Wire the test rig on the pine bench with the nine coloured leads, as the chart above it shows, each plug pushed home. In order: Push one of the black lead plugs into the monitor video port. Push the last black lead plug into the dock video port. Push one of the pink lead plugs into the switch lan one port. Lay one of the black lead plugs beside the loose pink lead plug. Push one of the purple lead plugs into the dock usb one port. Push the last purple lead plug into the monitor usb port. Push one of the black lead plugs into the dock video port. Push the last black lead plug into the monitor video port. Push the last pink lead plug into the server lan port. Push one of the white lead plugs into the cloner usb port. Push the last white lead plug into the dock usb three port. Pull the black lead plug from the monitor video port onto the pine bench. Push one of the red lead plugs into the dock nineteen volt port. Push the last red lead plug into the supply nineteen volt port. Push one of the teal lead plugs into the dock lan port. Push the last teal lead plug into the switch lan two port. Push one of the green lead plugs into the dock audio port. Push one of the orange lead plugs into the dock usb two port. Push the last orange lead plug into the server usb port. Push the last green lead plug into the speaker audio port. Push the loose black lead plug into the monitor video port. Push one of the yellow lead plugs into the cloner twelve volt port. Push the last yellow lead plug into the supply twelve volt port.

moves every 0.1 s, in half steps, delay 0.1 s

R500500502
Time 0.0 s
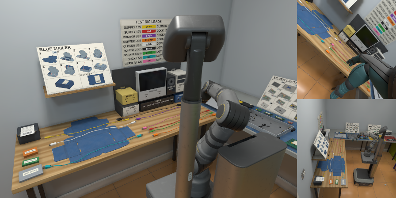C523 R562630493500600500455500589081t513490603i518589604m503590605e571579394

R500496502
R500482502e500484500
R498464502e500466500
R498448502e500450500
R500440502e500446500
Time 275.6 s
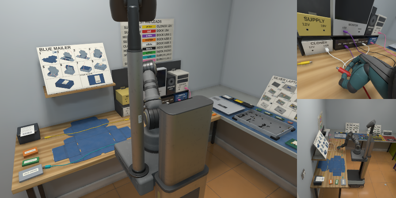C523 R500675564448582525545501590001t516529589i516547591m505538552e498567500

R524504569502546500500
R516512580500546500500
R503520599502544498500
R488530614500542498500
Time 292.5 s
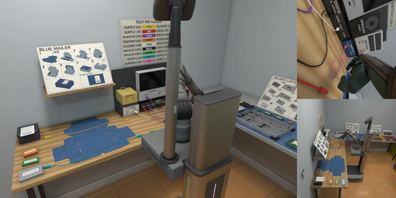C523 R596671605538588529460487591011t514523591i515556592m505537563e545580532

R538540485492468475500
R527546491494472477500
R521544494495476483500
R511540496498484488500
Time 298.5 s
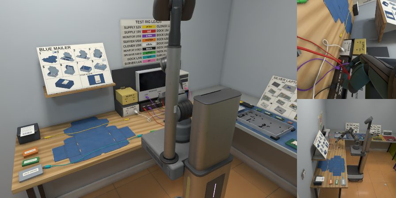C523 R521655592501582558400500502001t514529590i517548592m505538552e527563512

R368498479500456500500e464508494
R371500480500456502500
R372502486500456500500
R380506497500458500500
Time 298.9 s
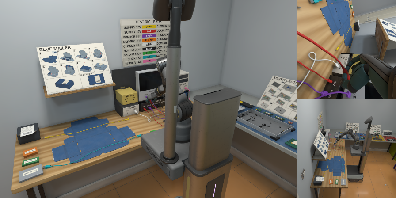C523 R497655588486582556403500476001t515529590i517548592m505538551e521565512

R393508513500460500500
R413510524500464502500t502509496i501490493m500500501
R434510530500472502500t502511495i501488492
R455508530500480502500t502513493i502486490
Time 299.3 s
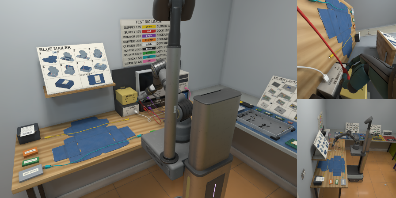C523 R480657591474582551411500455001t515529590i515548591m505538552e516572517

R467506532500488500500t502516491i503485489
R475504531t503517490i504484488
R481504530500498500500t503519489i504482486
R488502522t503517490i504483487
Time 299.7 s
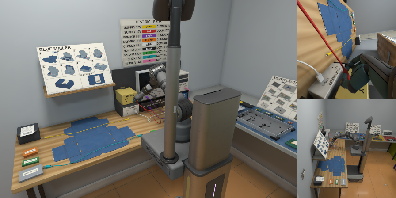C523 R475658596472582549414500450001t515529589i515547591m505538552e514578522

R494500513t502515492i503485489
Rt501511495i502489492m500500499
R500498502t501507497i502492495
hold
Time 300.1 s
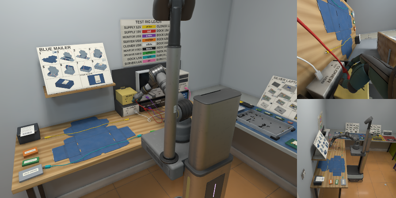C523 R474658598471582549414500450001t515529590i517548591m505538552e514579523

Ri500491494
hold
hold
hold
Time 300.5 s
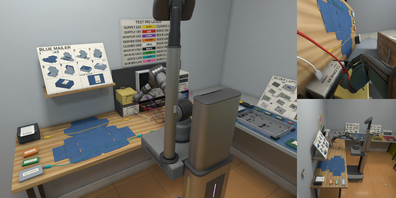C523 R474658598471582549414500450002t515529590i516547591m505538551e514580523

hold
hold
hold
hold
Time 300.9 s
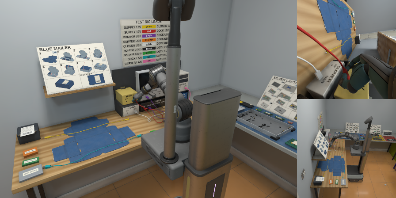C523 R474658598471582549414500450002t515529590i516547591m505538551e514579523

R502500500
hold
R502502502496498499500
R502504502493498497500
R503508504491498495500
R501508504493498495500
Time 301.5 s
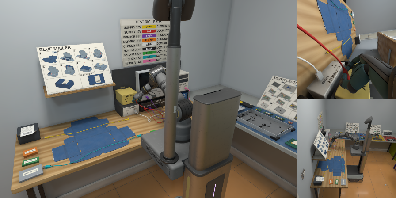C523 R474659598472584547414500449002t515529590i516547591m505538551e514581524

R497506509
R496502511498498498500
R497500509498500498500
hold
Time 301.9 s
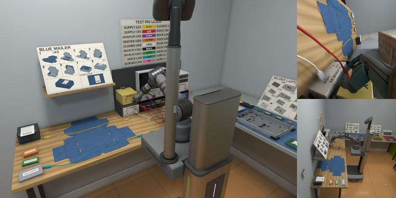C523 R474660600473586544415500448002t515529590i516547591m505538551e513584525

hold
R500500500
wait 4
R499498504
R497496507500502500500
